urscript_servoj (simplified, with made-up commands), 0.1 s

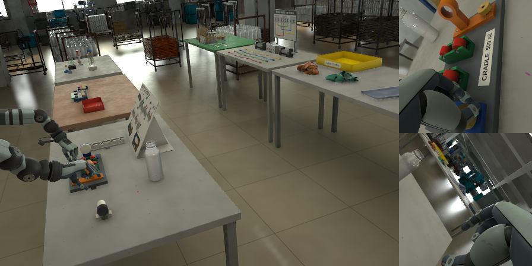R joints 159 24 14 133 6 35 -30, 516 -166 231, 47 5 -88, 85 26 46, 28, tips 12 11 104, 13 67 105, 6 36 62, -8 34 55. L joints 144 88 24 89 49 -27 -126, 416 460 36, -1 -1 -100, -73 69 0, 0, tips 18 -36 100, 15 -43 102, 6 -38 53, -8 -36 47. Torso joints 667. Base. Camera 570 -1231 794, 27 88 -40, 94 -34 -10
right: servoj([2.7684, 0.4248, 0.2377, 2.3299, 0.0999, 0.6050, -0.5228])
right: rq_move(167)
right: set_thumb([0.012, 0.011, 0.104])
right: set_index([0.013, 0.067, 0.105])
right: set_middle([0.006, 0.036, 0.062])
right: set_ring([-0.008, 0.034, 0.055])
left: servoj([2.5064, 1.5345, 0.4138, 1.5465, 0.8486, -0.4719, -2.1951])
left: rq_move(255)
left: set_thumb([0.018, -0.036, 0.100])
left: set_index([0.015, -0.043, 0.102])
left: set_middle([0.006, -0.038, 0.053])
left: set_ring([-0.008, -0.036, 0.047])
set_torso([0.667])
set_base([0.000, 0.000, 0.0000])

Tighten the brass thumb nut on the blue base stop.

right: servoj([2.7653, 0.4150, 0.2440, 2.3269, 0.1060, 0.6048, -0.5116])
right: set_thumb([0.012, 0.010, 0.105])
left: servoj([2.4332, 1.4318, 0.3821, 1.4640, 0.7572, -0.6026, -2.2488])
left: set_thumb([0.018, -0.058, 0.086])
left: set_index([0.020, -0.018, 0.084])
left: set_ring([-0.008, -0.035, 0.048])
set_base([0.000, 0.000, 0.0001])
